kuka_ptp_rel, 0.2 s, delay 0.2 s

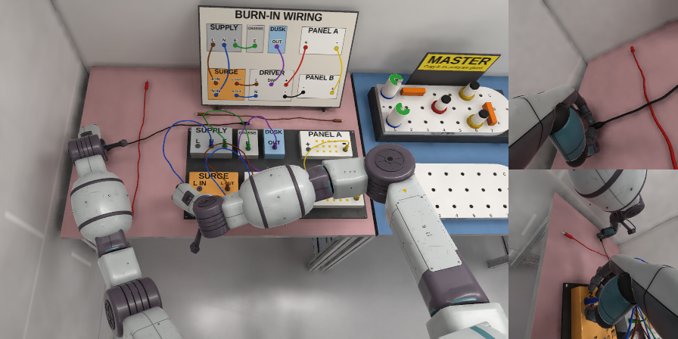R joints 85 13 -100 100 30 -75 54, 631 175 63, 22 -30 -93, 78 63 -2, 28, tips 22 35 153, 33 86 154, 9 81 154. L joints 55 22 -11 52 17 -59 9, 913 449 -7, 0 1 -100, -97 -23 0, 0, tips 23 -46 132, 28 -70 135, 9 -56 79. Torso joints 552. Base. Camera 216 198 1201, 38 -18 -91, -28 -96 7

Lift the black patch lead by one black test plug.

R: GRIP(24.6)
